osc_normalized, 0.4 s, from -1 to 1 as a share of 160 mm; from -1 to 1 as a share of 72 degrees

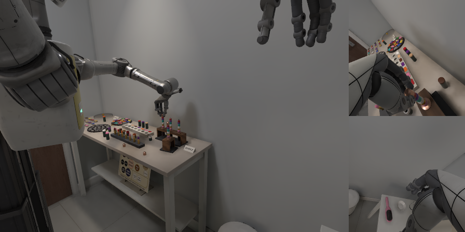R 499 -454 1338, 0 0 -100, 100 0 0, 104, tips 9 -10 133, 25 112 135, 7 113 135, -11 113 131. L 589 424 972, 0 -1 -100, 30 -95 1, 10, tips 17 -39 133, 25 -65 135, 6 -65 135, -11 -44 69. Base. Camera 169 -697 1298, 39 88 -27, 91 -42 -2

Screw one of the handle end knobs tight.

[-0.002, 0.000, 0.001, 0.000, 0.000, 0.000, -1.00, 0.000, 0.000, 0.000, 0.000, 0.000, 0.000, 0.000, 0.000, 0.000, 0.000, 0.000, 0.000, -0.004, 0.001, 0.000, 0.000, -0.004, -0.571, 1.00, 0.001, -0.020, -0.007, 0.001, 0.011, -0.006, 0.001, 0.008, -0.004, 0.000, -0.001, -0.023, 0.000, 0.000, 0.000]
